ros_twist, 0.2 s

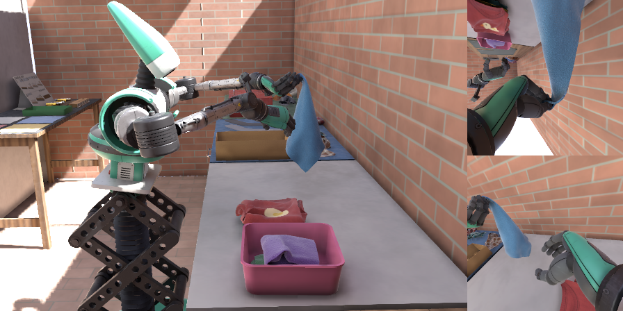R 484 -75 292, 3 77 -64, 99 4 9, 40, tips 15 19 124, 21 75 125, 4 75 125, -12 75 122, -28 77 109. L 587 180 419, 80 -32 50, -11 75 65, 0, tips 17 -44 124, 23 -54 127, 5 -49 125, -12 -47 121, -28 -48 109. Base. Camera 348 -1544 600, 0 96 -27, 100 0 -2

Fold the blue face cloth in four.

right_twist: {linear: {x: 0.000, y: 0.000, z: 0.000}, angular: {x: 0.00, y: 0.00, z: 0.00}}
right_gripper: {position: 0.040}
right_thumb: {thumb_x: 0.000, thumb_y: 0.000, thumb_z: 0.000}
right_index: {index_x: 0.000, index_y: 0.000, index_z: 0.000}
right_middle: {middle_x: 0.000, middle_y: 0.000, middle_z: 0.000}
right_ring: {ring_x: 0.000, ring_y: 0.000, ring_z: 0.000}
right_little: {little_x: 0.000, little_y: 0.000, little_z: 0.000}
left_twist: {linear: {x: -0.002, y: -0.003, z: -0.018}, angular: {x: 0.02, y: -0.05, z: 0.00}}
left_gripper: {position: 0.000}
left_thumb: {thumb_x: 0.000, thumb_y: 0.000, thumb_z: 0.000}
left_index: {index_x: 0.000, index_y: 0.000, index_z: 0.000}
left_middle: {middle_x: 0.000, middle_y: 0.000, middle_z: 0.000}
left_ring: {ring_x: 0.000, ring_y: 0.000, ring_z: 0.000}
left_little: {little_x: 0.000, little_y: 0.000, little_z: 0.000}
cmd_vel: {linear: {x: 0.000, y: 0.000}, angular: {z: 0.00}}
